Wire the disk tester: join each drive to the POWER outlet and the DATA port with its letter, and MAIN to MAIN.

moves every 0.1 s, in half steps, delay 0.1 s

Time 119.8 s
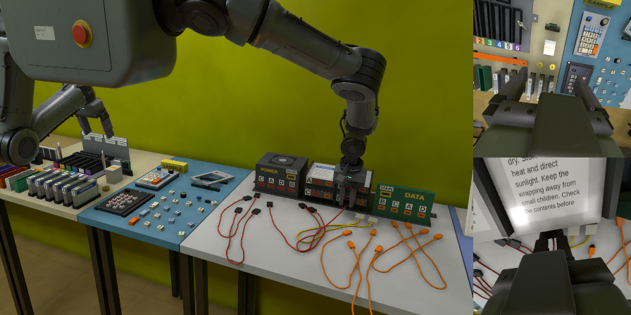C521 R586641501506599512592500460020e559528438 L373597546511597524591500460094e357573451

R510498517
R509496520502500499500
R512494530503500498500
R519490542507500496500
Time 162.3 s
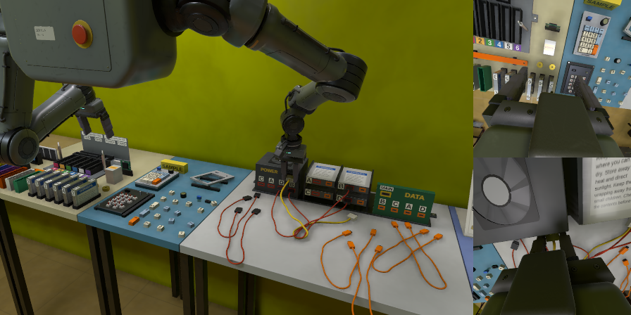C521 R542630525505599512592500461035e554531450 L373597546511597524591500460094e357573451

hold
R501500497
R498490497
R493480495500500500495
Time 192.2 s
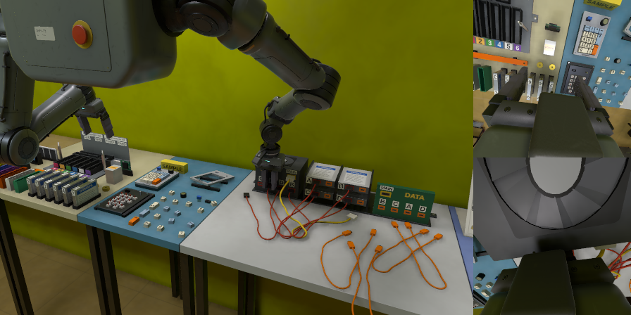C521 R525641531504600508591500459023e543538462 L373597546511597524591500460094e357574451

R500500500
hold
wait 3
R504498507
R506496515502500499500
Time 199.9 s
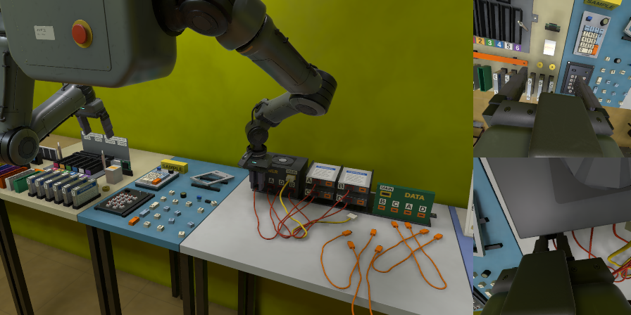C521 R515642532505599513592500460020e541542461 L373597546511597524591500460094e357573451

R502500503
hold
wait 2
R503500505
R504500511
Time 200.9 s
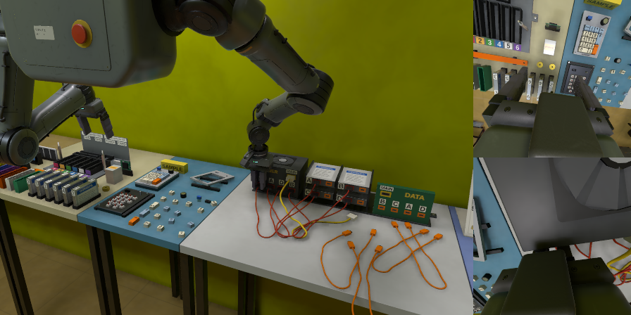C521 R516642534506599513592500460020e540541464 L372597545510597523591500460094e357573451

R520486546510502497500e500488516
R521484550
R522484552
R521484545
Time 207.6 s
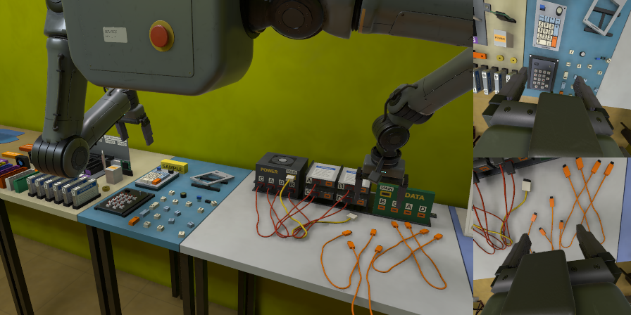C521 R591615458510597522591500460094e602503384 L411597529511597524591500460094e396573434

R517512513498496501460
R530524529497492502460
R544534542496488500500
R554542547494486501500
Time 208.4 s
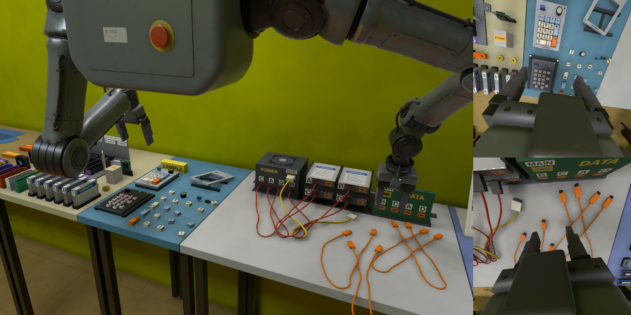C521 R608628473505598518597500474054e602518399 L411597529510597524591500460094e395573434

R550538543496488500500
R537526529497492499500
R523516517497496499500
hold
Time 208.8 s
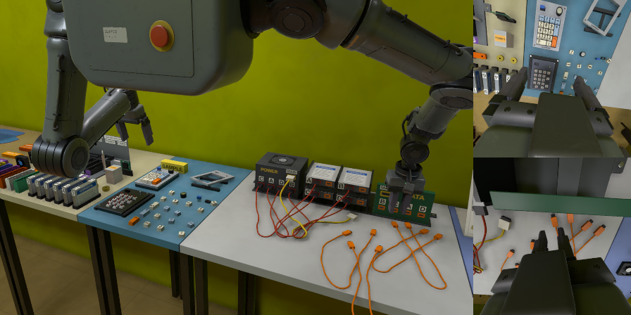C521 R619636482502599515599500483024e599526413 L411597529510597524591500460094e395573434

R503502501
hold
R500500500500500500500
hold
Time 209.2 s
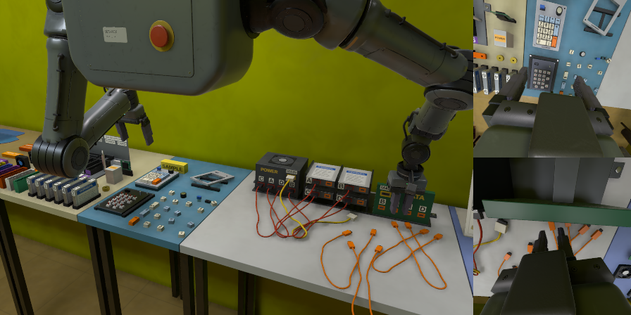C521 R620637483502599514599500484024e599527415 L411597529511597524591500460094e396573434

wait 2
R500512500500496500500
R498528501500494500500
R497544499500494500500
R497554499500494500500
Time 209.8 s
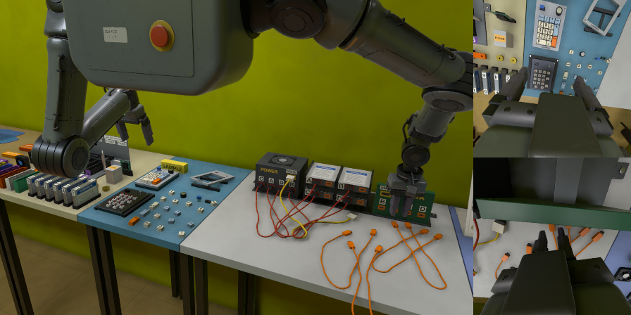C521 R620641483502599514599500487024e597530418 L411597529511597524591500460094e396573434

R498544501
R501528502
R502512499
hold
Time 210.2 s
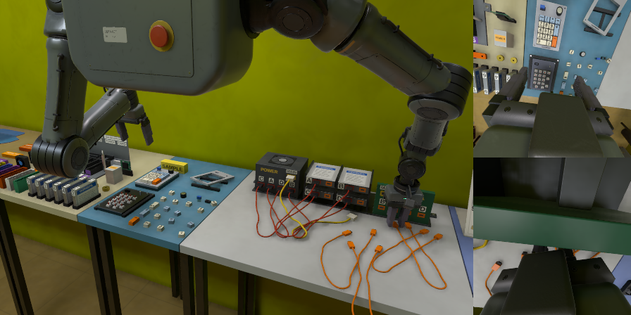C521 R620650483501599514599500489024e594534421 L411597529510597524591500460094e395573434

hold
R502500499500500500476
hold
R500500500
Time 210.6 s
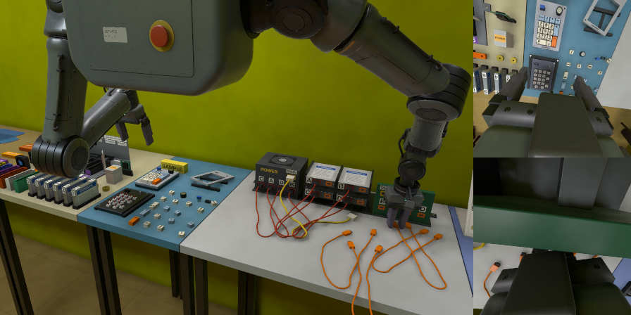C521 R620650483501599514599500489024e594534421 L411597529511597524591500460094e396573434

hold
hold
hold
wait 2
R498488501
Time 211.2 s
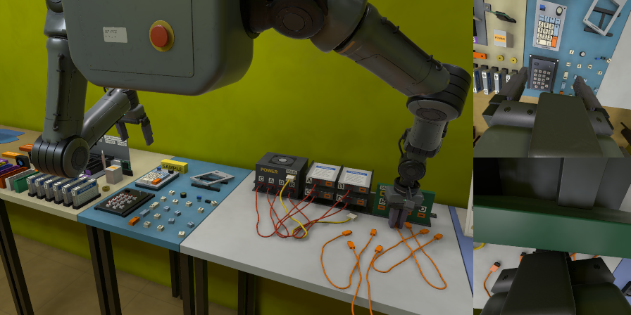C521 R620650483501599514599500489013e594534421 L411597529511597524591500460094e396573434

R497474502500502500500e513480490
R492462507500510500500
R487460510500516500500
R480474509500520500500
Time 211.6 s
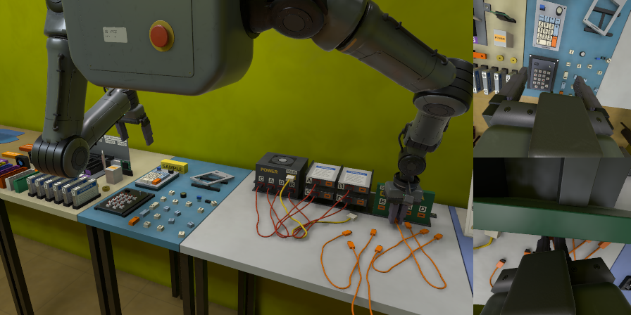C521 R619644484502599514599500485013e596530419 L411597529511597524591500460094e396573434

R478490510500522500500
R478498510500524500500
R479500512500524500500
R479502512500518500500
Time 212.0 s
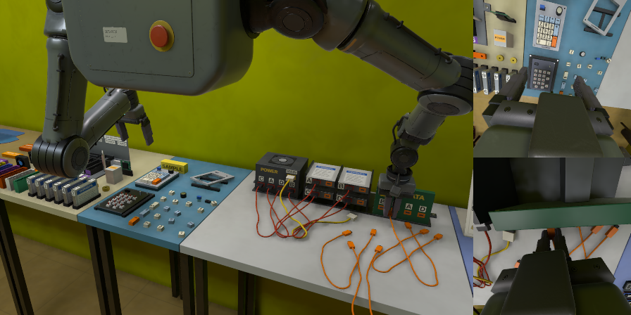C521 R615641486504599513595500469013e597530417 L411597529511597524591500460094e396573434

R482504513500510500500
R488506516500504500500
R496504518
R498502513
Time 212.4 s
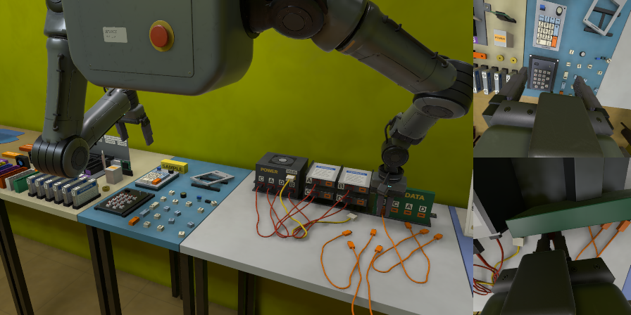C521 R611642490506599513592500460013e595532420 L411597529511597524591500460094e396573434

hold
R500500500
hold
hold
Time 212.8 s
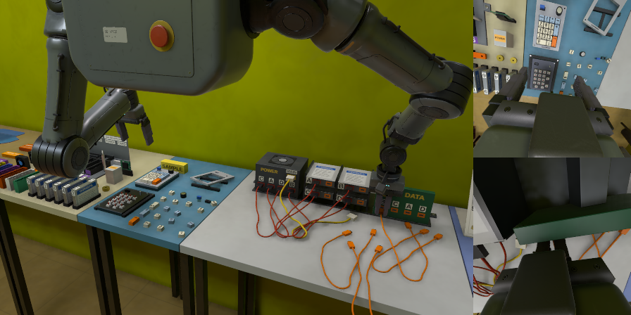C521 R611642491506599513592500460013e595532421 L411597529510597524591500460094e395573434

hold
R503500505
R504500511
R507498517503502501500
R510496522
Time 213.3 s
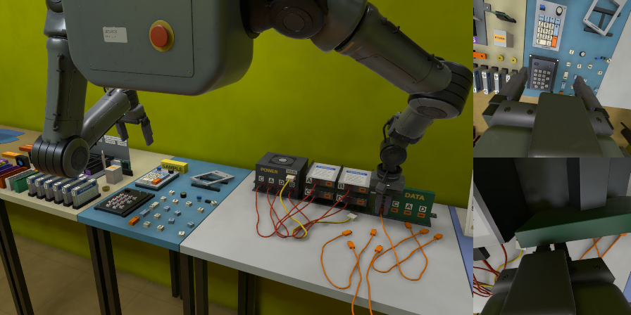C521 R611642492506599513592500460013e595532422 L411597529511597524591500460094e396573434

R514492529505500497500
R518488540507500496500
R521486548509500495500
R521484550511502496500
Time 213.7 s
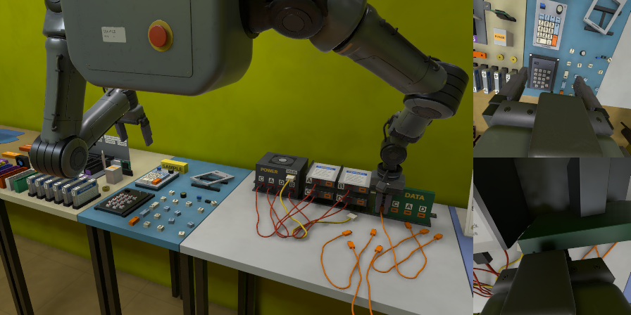C521 R612642494505599512592500460014e593533425 L411597528510597523591500459094e395573434

R523482549
R520484544
R509492520507500496500
R499500498503500498500
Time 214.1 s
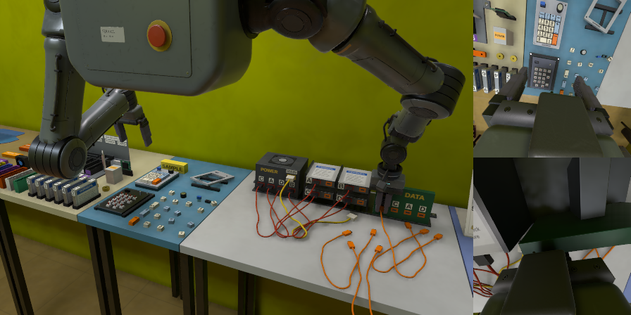C521 R612642494505599512592501460013e594533425 L411598527510597523591500459094e396573434

R496500493502500499500
R496500493
hold
hold
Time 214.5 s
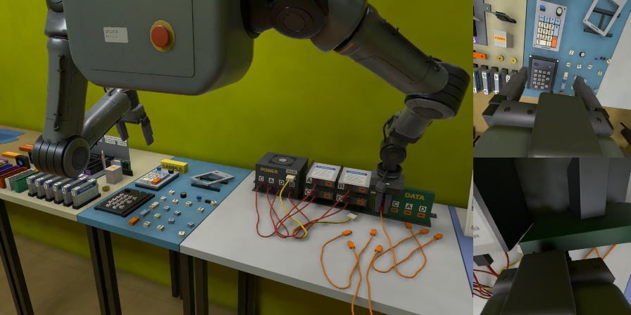C521 R612642494506599514592500460013e594533423 L411597529511597524592500460094e396573434

R503496510
R507492521
R505496513e500494512
R502498503503500498510
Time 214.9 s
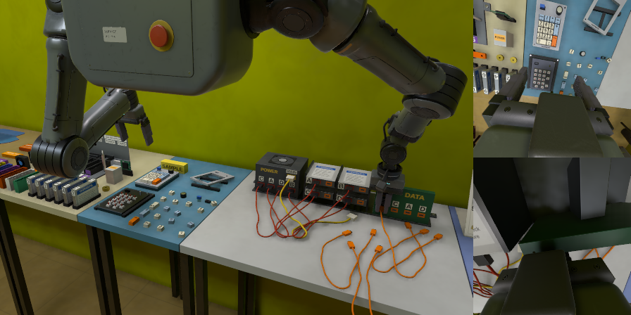C521 R612642494505599512592500460013e594533425 L411597528510597523591500459094e395573434

R500500500503502498509
hold
hold
hold
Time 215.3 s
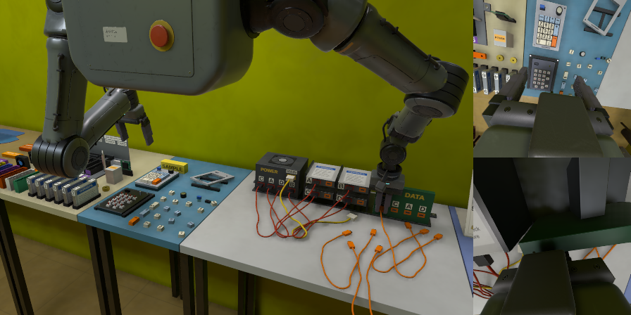C521 R612642494506599513591500460016e594533424 L411597529511597524591500460094e396573434

hold
R501498497
R499490494
R495482491
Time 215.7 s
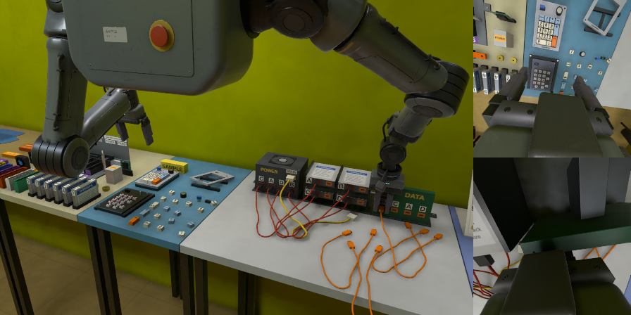C521 R612641494506599513591500459022e595532423 L411597529511597524591500460094e396573434

R489482481
R481484467500504500500
R469490449498508501500
R461496435498508501500
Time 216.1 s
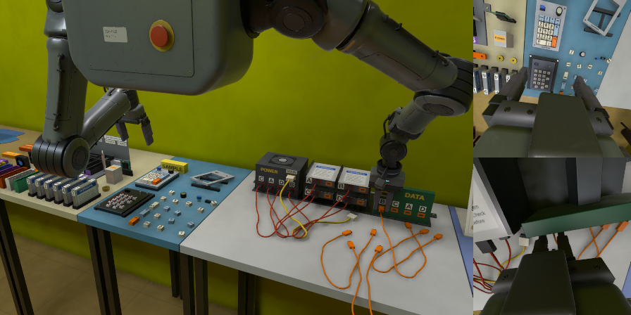C521 R609637488506599513591500457022e597529415 L411597529511597524591500460094e396573434

R458498434500508500500
R461498439500508500500
R474500458501506502500
R485500474
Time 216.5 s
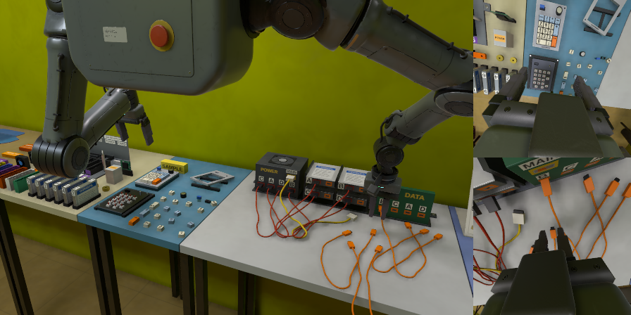C521 R601637476507599512588500453022e599527405 L411597529511597523591500460094e396573434

R493500488500502500500
hold
hold
hold
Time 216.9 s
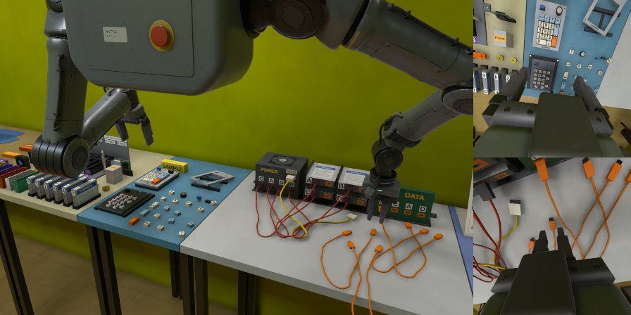C521 R599637472507599513587500451022e599526402 L411597529511597524591500460094e396573434

hold
R500512500
R498526501
R497544502e492520518
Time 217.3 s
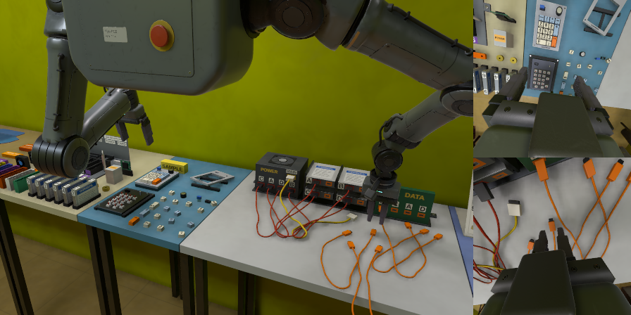C521 R599639472507599512587500451022e599526402 L411597529511597524591500460094e396573434

R498552501500502500500
R501542502
R501528497
R500514500
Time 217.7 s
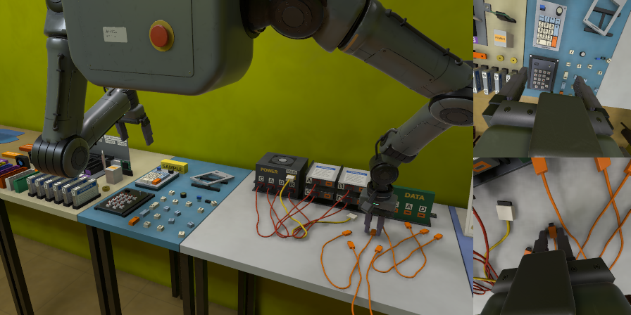C521 R598649472507599512587500450022e596532406 L411597529510597524591500460094e396573434

hold
hold
R500500500500500500478
hold
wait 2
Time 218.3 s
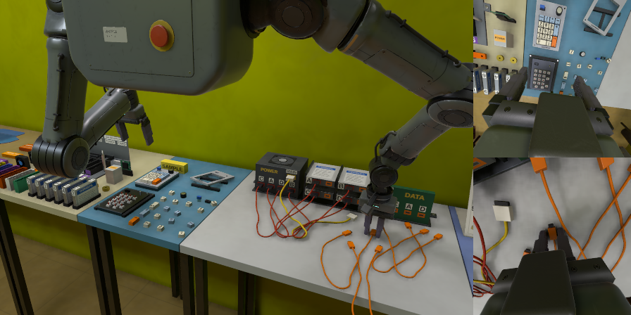C521 R598650472507599512587500450014e596532406 L411597529511597524591500460094e396573434

hold
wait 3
R501486502
R504470502
R512454505500498500500
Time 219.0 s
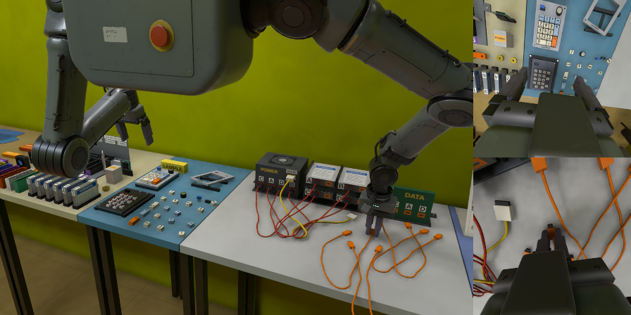C521 R598648472507599512587500450013e597530405 L411597529510597524591500460094e396573434

R519446512500496500500
R532458521500494500500
R545478530500492500500
R558492538500490500500
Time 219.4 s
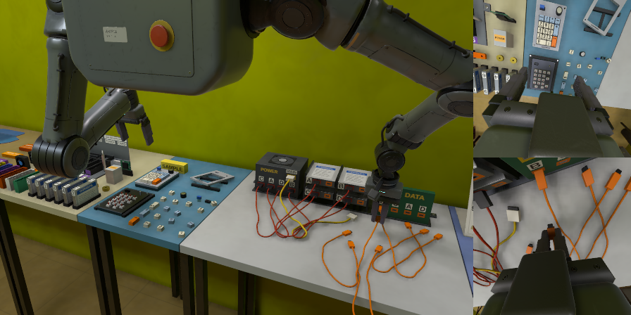C521 R604638476507599513589500454013e599527406 L411597529511597524591500460094e396573434

R566500543500488500500
R555512536500492500500
R540522526499496498500
R524522518
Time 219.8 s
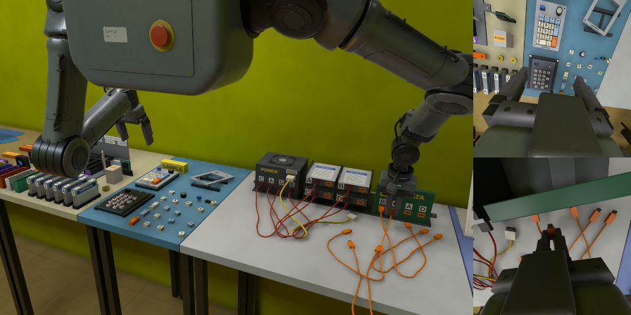C521 R617639484505599513591500460013e597530416 L411597529511597524591500460094e396573434

R514512517500500500500
R508504509
R502502503
hold
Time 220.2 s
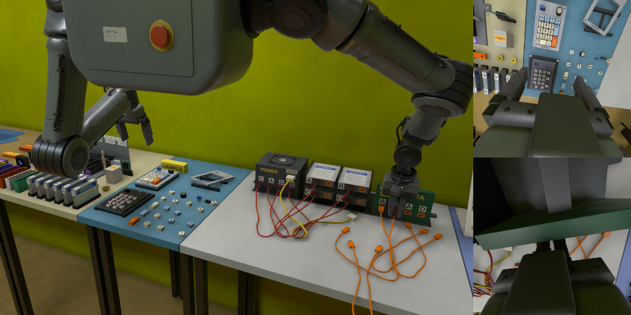C521 R620642487505599513592500460013e596531420 L411597529511597524591500460094e396573434

hold
hold
hold
hold
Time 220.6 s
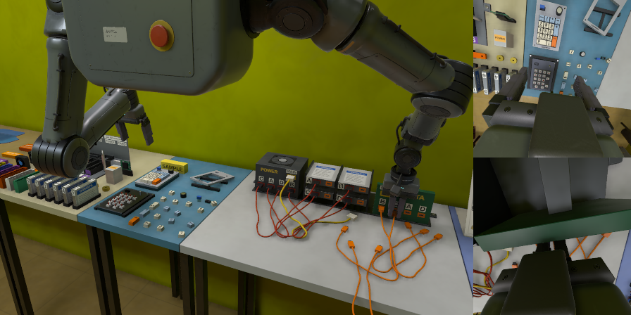C521 R620642487505599513592500460013e596531420 L411597529511597524591500460094e396573434

hold
R503500505
R506500510502500499500
R507498517
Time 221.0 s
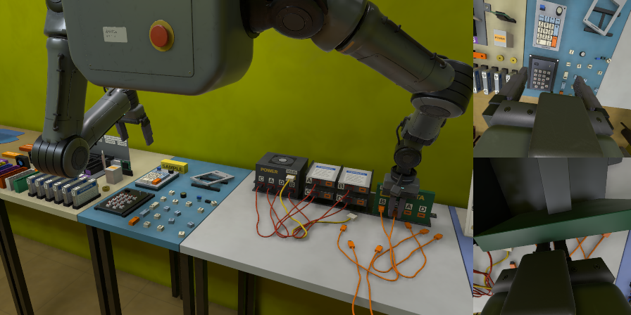C521 R620642487505599513592500460013e595532420 L411597529511597524591500460094e396573434

R510496522502500499500
R512492530505500497500
R517488541
R521486550510500497500
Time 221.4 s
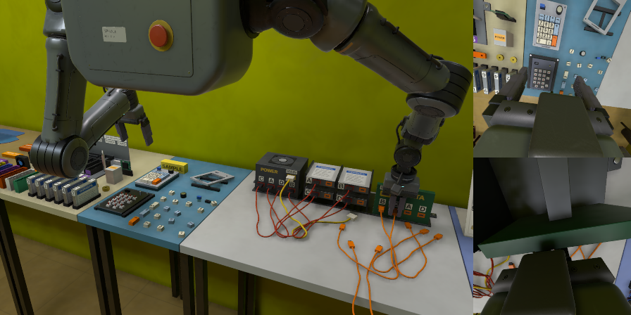C521 R621642489505599512592500460013e594532424 L411597528510597523591500459094e396573434

R522484552511500496500
R522482547
R520484544
R509492520507502496500e507492492
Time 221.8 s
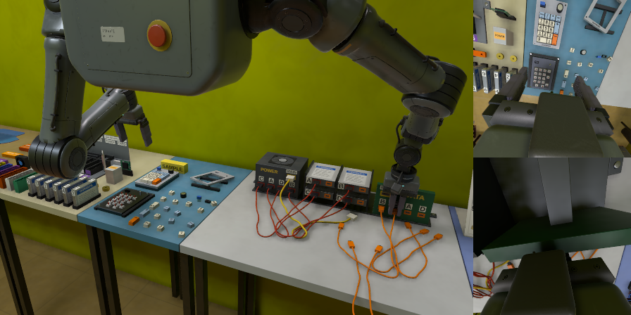C521 R621642490505599512592500461013e594532426 L410598527510597523591500459094e396573434

R500500496503502498500
R497500490
hold
hold
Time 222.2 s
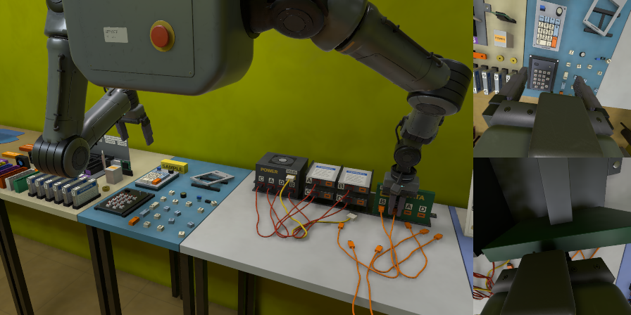C521 R621642490506599514592500460013e595531423 L411597529511597524592500460094e396573434

hold
R502496508
R508492518
R504496511
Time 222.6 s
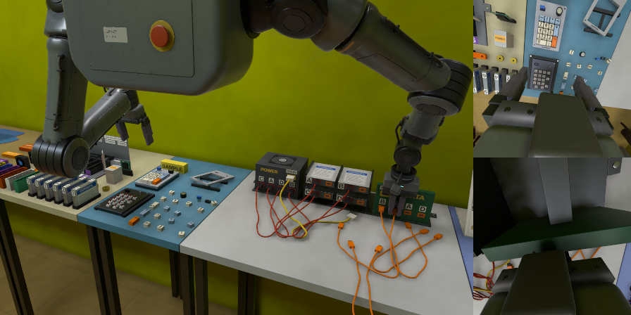C521 R621642490505599513592500460013e594532425 L411597528510597523591500460094e395573434

R501498502503500498510
R499500498503500498509
hold
R500498500500500500500
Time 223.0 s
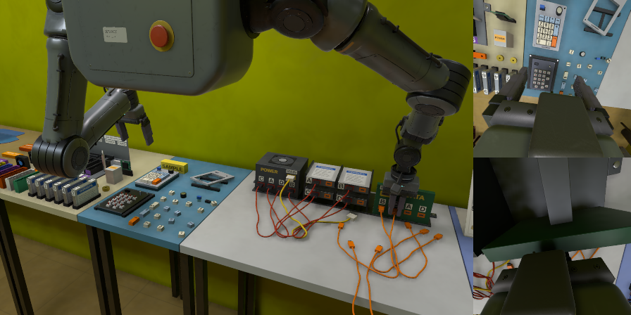C521 R621642490506599513592500460013e595532424 L411597529511597524591500460094e396573434

hold
hold
R499500498
R498490497
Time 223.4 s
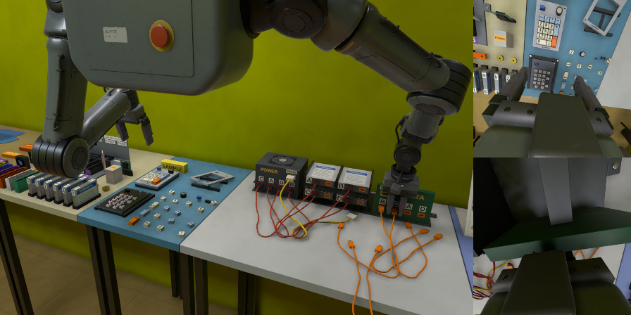C521 R621642490506599513592500460022e595531423 L411597529511597524591500460094e396573434

R497476495
R493454492
R486438492
R477438492
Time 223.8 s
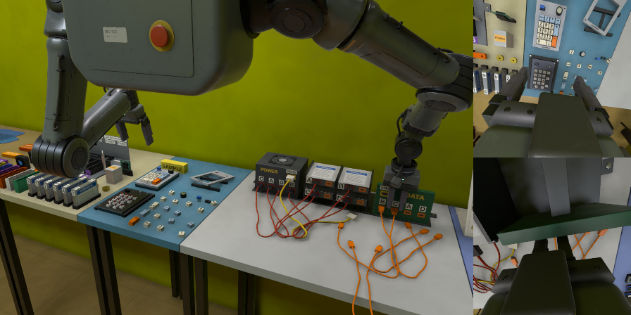C521 R619632489506599513592500460022e598527417 L411597529511597524591500460094e396573434

R467448494
R448468490
R433486487
R417496483
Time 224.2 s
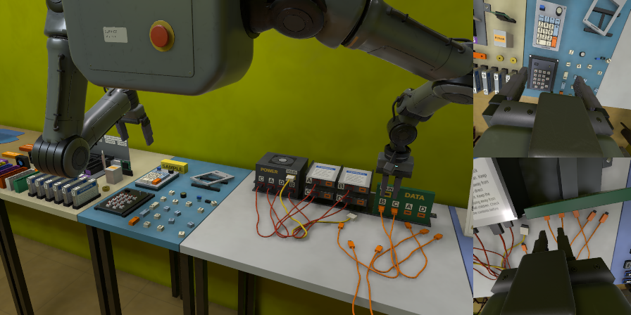C521 R608624486506599513592500460022e600523411 L411597529511597524591500460094e396573434

R408500481
R407500482
R411504481e498504497
R425514485
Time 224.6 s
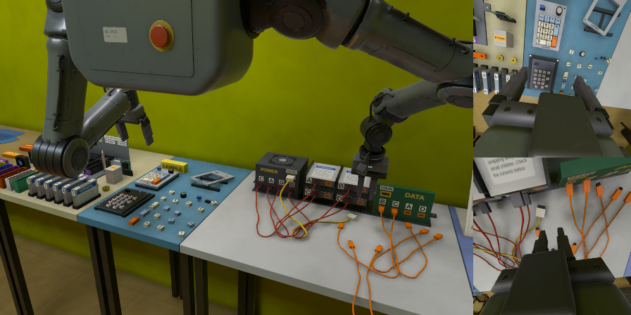C521 R590624483506599513592500460022e600524408 L411597529511597524591500460094e396573434

R441524490
R458542491
R472554495
R482546496
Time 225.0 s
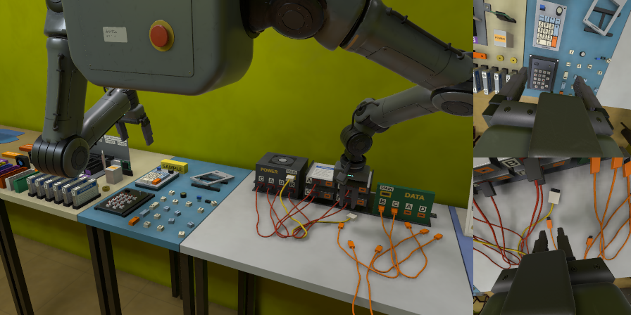C521 R578633480506599513592500460022e598529409 L411597529510597524591500460094e396573434

R492528498
R499514498
hold
hold
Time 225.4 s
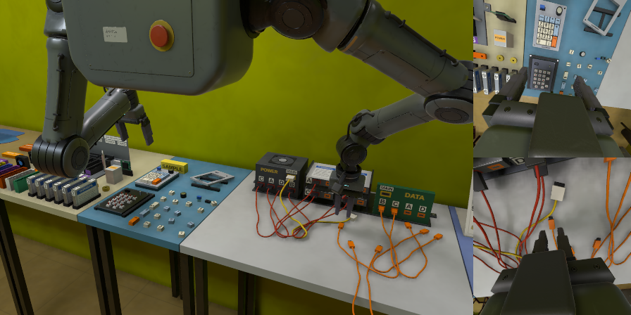C521 R577637480506599513592500460022e597531410 L411597529511597524591500460094e396573434

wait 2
R500512500500502500500
R500526500500504500500
R497544499498504501500
R497554499500504500500
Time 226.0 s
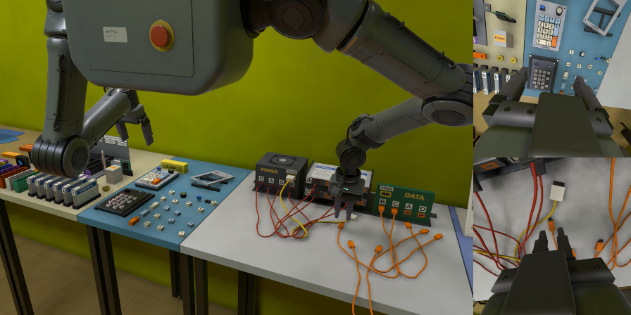C521 R577641480506599513591500458022e596533410 L411597529511597524591500460094e396573434

R499544498
R501526497500500500500
R502512499
hold
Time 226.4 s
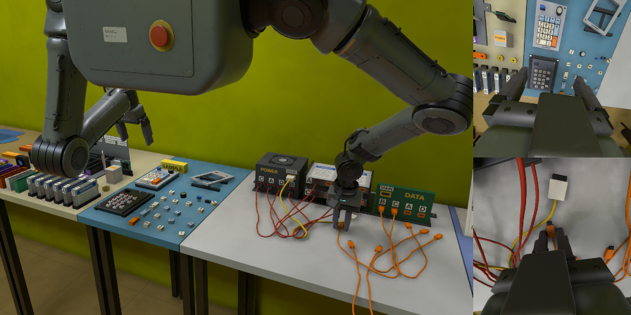C521 R577649480506599512590500457022e593537412 L411597529510597524591500460094e396573434

hold
R499500503500500500478
hold
hold
R500500500
